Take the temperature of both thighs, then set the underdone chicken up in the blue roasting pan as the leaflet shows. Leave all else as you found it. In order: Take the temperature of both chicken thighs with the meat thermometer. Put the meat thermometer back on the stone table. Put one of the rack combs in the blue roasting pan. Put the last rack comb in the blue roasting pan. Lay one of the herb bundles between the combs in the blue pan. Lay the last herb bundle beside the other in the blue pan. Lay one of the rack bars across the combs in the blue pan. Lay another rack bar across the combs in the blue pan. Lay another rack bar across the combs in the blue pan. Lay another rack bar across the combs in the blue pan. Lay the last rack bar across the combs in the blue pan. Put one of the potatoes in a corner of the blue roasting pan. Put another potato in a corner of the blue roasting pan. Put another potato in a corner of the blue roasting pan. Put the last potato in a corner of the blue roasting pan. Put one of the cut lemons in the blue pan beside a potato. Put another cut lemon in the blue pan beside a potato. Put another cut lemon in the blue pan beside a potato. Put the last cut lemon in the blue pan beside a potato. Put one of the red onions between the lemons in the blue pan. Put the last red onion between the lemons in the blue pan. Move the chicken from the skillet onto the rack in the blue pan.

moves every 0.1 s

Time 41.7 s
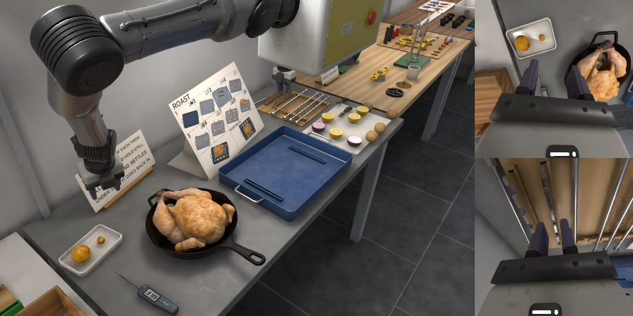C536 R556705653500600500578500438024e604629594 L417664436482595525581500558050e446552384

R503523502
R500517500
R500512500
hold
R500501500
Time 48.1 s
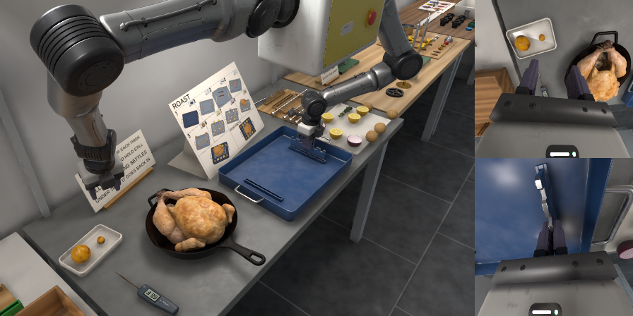C536 R569708546500600500565500576005e642627559 L417664436482595525581500558050e446552384

R500504499
R500506499
R500507499
R500507500
R501507501
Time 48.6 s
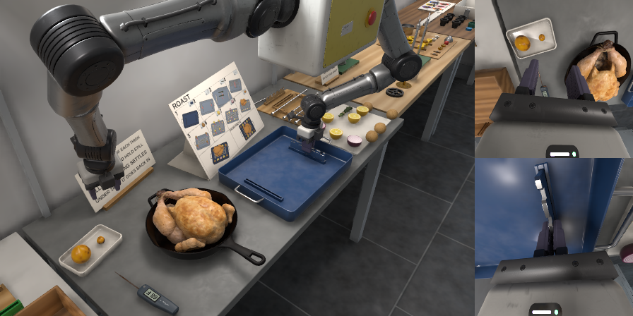C536 R569711546500600500565500576005e641628558 L417664436482595525581501558050e446552384

R500506501
R500504500
hold
hold
R500501500500500500531
hold
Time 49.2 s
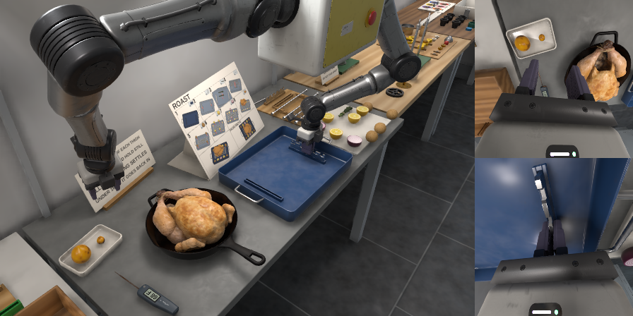C536 R569713546500600500565500576005e641629558 L417664436482595525581500558050e446552384

hold
hold
hold
R500500500
hold
